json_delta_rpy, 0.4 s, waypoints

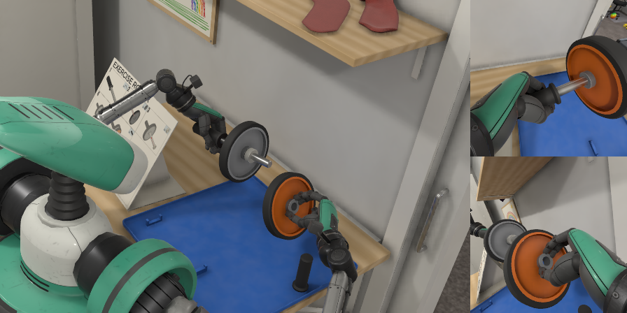R 522 -178 1134, 9 91 -41, 89 11 44, 27, tips 15 25 124, 23 67 126, 5 68 125, -10 43 56, -22 42 51. L 563 111 1127, -25 -58 -78, -97 20 16, 0, tips 15 -43 122, 20 -52 123, 4 -47 122, -12 -52 119, -27 -51 109. Base. Camera -454 -726 2026, 65 50 -57, 66 -75 10

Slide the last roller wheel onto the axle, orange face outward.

{"right": {"position": {"x": -16.6, "y": 25.5, "z": 7.9}, "rotation": {"roll": 15.1, "pitch": -2.8, "yaw": 1.5}, "grip": 0.13, "thumb": {"thumb_x": 3.9, "thumb_y": 35.6, "thumb_z": -14.9}, "index": {"index_x": -2.0, "index_y": -19.2, "index_z": -6.6}, "middle": {"middle_x": -0.1, "middle_y": -18.2, "middle_z": -7.4}, "ring": {"ring_x": -0.1, "ring_y": -0.3, "ring_z": -0.1}, "little": {"little_x": 0.5, "little_y": -0.3, "little_z": 0.3}}, "left": {"position": {"x": -40.8, "y": -24.3, "z": -38.3}, "rotation": {"roll": -0.2, "pitch": 0.1, "yaw": -0.1}, "thumb": {"thumb_x": 5.0, "thumb_y": -22.2, "thumb_z": -10.1}, "index": {"index_x": -0.6, "index_y": 18.7, "index_z": -9.7}, "middle": {"middle_x": 0.5, "middle_y": 2.5, "middle_z": -2.2}, "ring": {"ring_x": 0.0, "ring_y": 0.1, "ring_z": -0.1}, "little": {"little_x": 0.1, "little_y": -0.1, "little_z": 0.0}}, "base": {"forward": -0.1, "left": 0.0, "turn_left": 0.0}}
